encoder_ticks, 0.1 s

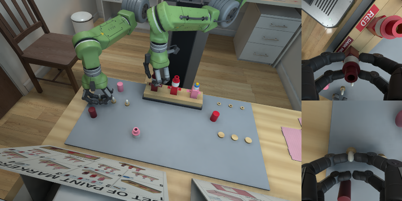R joints 15 0 21 74 147 109 24, 487 -299 759, 8 2 -100, -27 96 -1, 7, tips 18 -12 130, 18 10 131, -18 8 129, -18 -9 129. L joints -43 -8 43 68 133 130 34, 382 -83 840, 0 0 -100, 78 62 0, 22, tips 18 19 130, 18 -19 130, -18 -19 131, -18 19 131. Torso joints 751. Base. Camera 913 -11 1326, -65 -11 -76, -21 98 4
2221,2044,2283,2888,3721,3290,2326,7,18,-12,130,18,10,131,-18,8,129,-18,-9,129,1559,1962,2538,2824,3562,3529,2437,22,18,19,130,18,-19,130,-18,-19,131,-18,19,131,751,0,0,2048

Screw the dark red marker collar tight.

2221,2044,2283,2888,3721,3290,2326,3,18,-11,130,18,8,130,-18,8,130,-18,-9,129,1560,1987,2484,2865,3547,3550,2781,22,18,20,130,18,-19,130,-18,-19,130,-18,20,130,751,0,0,2048
